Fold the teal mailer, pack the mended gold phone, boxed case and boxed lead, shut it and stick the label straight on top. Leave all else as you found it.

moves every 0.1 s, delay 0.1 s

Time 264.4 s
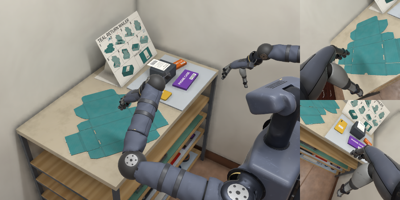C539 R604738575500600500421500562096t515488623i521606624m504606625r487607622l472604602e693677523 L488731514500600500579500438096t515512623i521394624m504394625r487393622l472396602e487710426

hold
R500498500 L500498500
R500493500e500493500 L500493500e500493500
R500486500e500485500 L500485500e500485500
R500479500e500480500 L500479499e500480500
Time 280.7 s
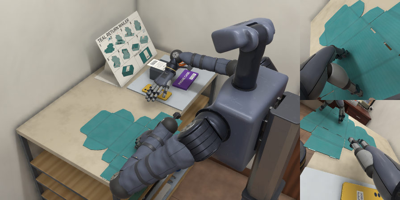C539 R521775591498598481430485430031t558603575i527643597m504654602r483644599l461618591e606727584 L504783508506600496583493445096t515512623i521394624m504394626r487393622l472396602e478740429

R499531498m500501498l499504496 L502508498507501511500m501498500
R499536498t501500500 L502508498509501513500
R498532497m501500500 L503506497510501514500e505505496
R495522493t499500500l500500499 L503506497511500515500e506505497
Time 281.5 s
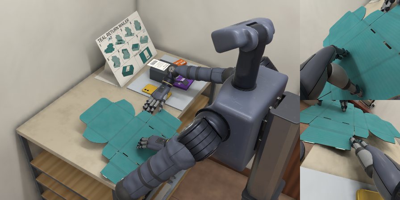C539 R516793583498598481429485431029t556604575i527643597m504653602r482644597l461619590e601734579 L505786508474595518579532447096t515513623i521394624m505391625r487393622l472396602e482745426

R496499496 L494502503486500480500
R499499500t499500500 L494503503484500477500m499503500e488489503
R500496495499502500500t497501500 L495504502486501480500t501498501m500503501e489490504
R503489483496506500500 L497507500492501488500m500504502e494495501
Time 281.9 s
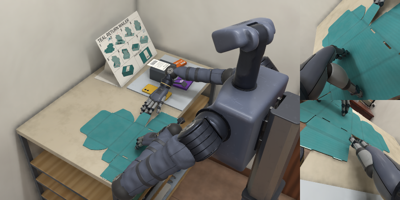C539 R515792580498598481428485432029t556604575i527643597m504653602r482644597l460620588e601735578 L504784509501600499583498444096t515512623i521394624m503392623r487393622l472396602e478741428

R502484474495508500500t499501500 L499510498t500499500
R493483471t501500500e513500500 Lm501503504
R484488472m501501499e498500499 Lt500501500
R479499472t501500500e489504496 Lm501504504
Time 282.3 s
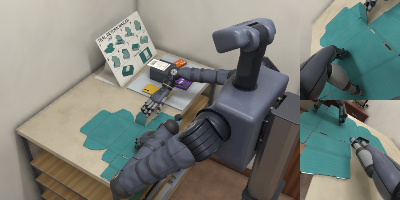C539 R513785568496597477424482438029t555604575i527643597m503652603r482644597l460620588e607735578 L504784509502600499583497444096t515511623i521394624m503393624r487393622l472396602e478740428

R479511474t502499500m502502498 Lt500501500
R483522479
R488526485 Lm501504503
R493520493
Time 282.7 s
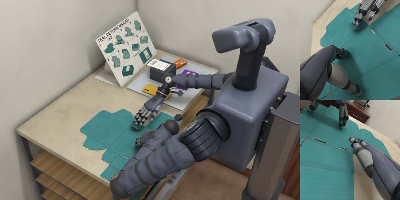C539 R506792558496597477424482438030t557603575i527643597m505654601r482644597l460621588e601740574 L504784509502600499583498444096t515512623i521394624m503393625r487393622l472396602e478740429

R497510498t499501500
R499505500500500500500r500499502 Lm502504503
R504496504m499498502r499499502
R517478515l500502497
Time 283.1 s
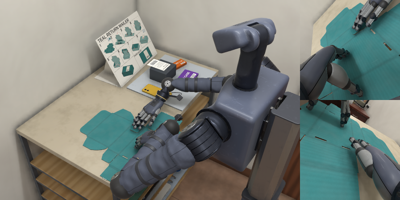C539 R506794558494597476424480438031t556604574i527643597m505656599r483645597l460621588e601741573 L504784509502600499583498444096t515512623i521394624m504393625r487393622l472396602e478740429

R533468519500502500500m499498503 Lm502504503
R549477511500505504500m500499501r500500499
R559493497499508508500m500499501e578483500 Lm501503503
R562505487499510510500e581477493
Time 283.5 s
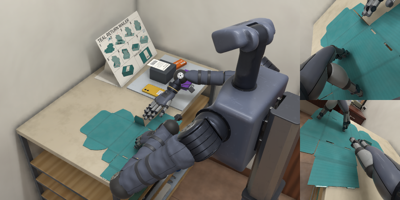C539 R526784562487596477421476444029t556604574i527643597m505653603r482644598l461620588e626734577 L504784509502600499583498444096t515512623i521394624m504394625r487393622l472396602e478740428

R561512483499510510500e576473487
R554514483499509509500e563474483
R546513485499508508500e550477481
R542513487499508508500e542483477
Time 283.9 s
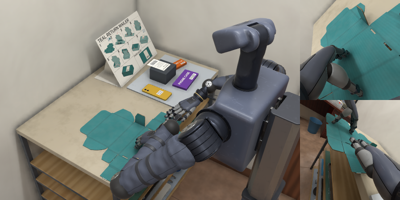C539 R549788555470593479418463455029t556604574i527643597m505653602r482645597l461620588e654723570 L504784509502600499583498444096t515512623i521394624m504393626r487393622l472396602e478740428

R539518487499507508500
R536530488498506508500
R528542492498505508500
R515552496498503506500e498539456
